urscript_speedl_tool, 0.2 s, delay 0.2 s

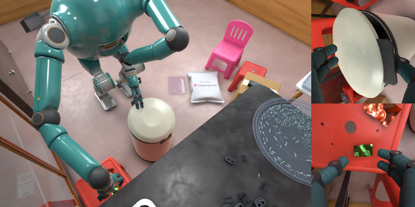R -192 908 138, 0 100 1, 65 -1 76, 50, tips 0 -34 146, 12 32 146, -12 32 146. L -92 830 538, 21 70 -68, -21 71 67, 89, tips 0 54 145, 12 -52 147, -12 -52 147. Camera 1242, 0 84 54, 100 0 0

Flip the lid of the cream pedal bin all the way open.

speedl(in_tool([0.000, 0.000, 0.000, 0.00, 0.00, 0.00]), a=5) # right
rq_move(154) # right
set_thumb([0.000, 0.000, 0.000]) # right
set_index([0.000, 0.000, 0.000]) # right
set_middle([0.000, 0.000, 0.000]) # right
speedl(in_tool([-0.019, -0.177, -0.084, 0.06, 0.02, -0.02]), a=5) # left
rq_move(79) # left
set_thumb([0.000, 0.000, 0.000]) # left
set_index([0.000, 0.000, 0.000]) # left
set_middle([0.000, 0.000, 0.000]) # left
